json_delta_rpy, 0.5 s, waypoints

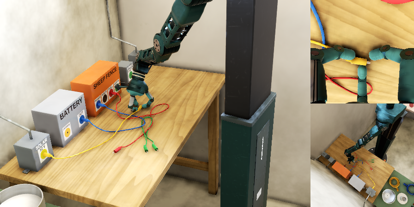R 486 -153 3, 6 -5 -100, 3 -100 5, 31, tips 0 -24 137, 20 12 136, -21 12 136. Base. Camera -583 1210 983, 51 -71 -49, -83 -55 -6

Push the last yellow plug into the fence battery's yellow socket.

{"arm": {"position": {"x": 0.5, "y": 0.0, "z": 11.4}, "grip": 0.17, "thumb": {"thumb_x": 0.0, "thumb_y": 3.5, "thumb_z": -1.9}, "index": {"index_x": -2.4, "index_y": -1.7, "index_z": -2.0}, "middle": {"middle_x": 3.7, "middle_y": -1.8, "middle_z": -2.0}}}
